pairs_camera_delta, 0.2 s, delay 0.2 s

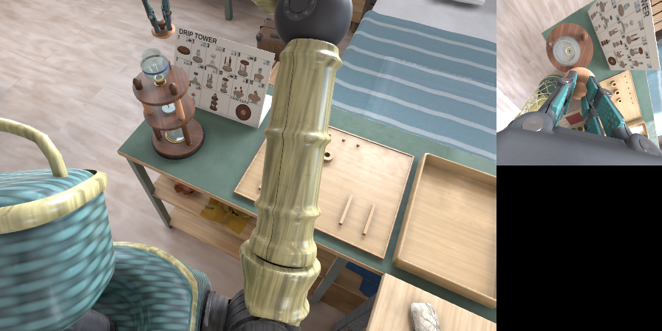R -233 -385 890, 2 56 83, 94 -30 17, 20. Camera 1065, -2 -55 -84

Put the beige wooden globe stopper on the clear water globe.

position x=-58 y=+4 z=+38 rotation rx=+0.3 ry=-0.1 rz=+0.1 grip=-19
